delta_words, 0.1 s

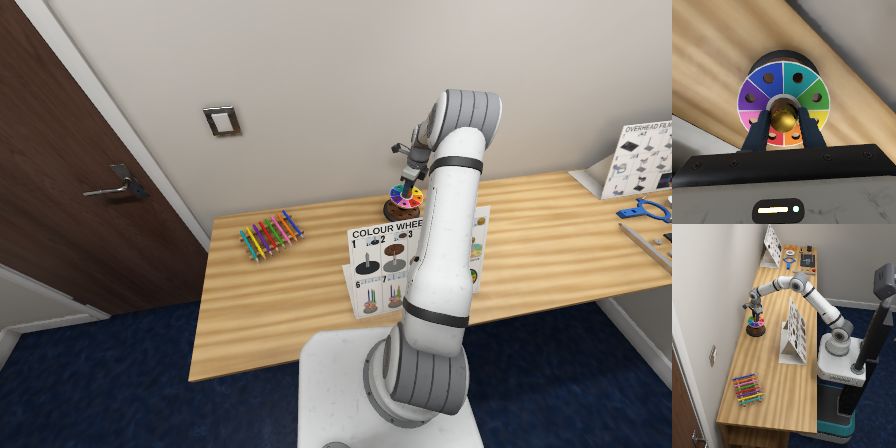R 274 656 688, -1 100 0, 59 0 81, 35. Base. Camera 784, 0 78 62, 100 0 0

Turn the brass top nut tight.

R right 0 cw 1 open 11 B500500500
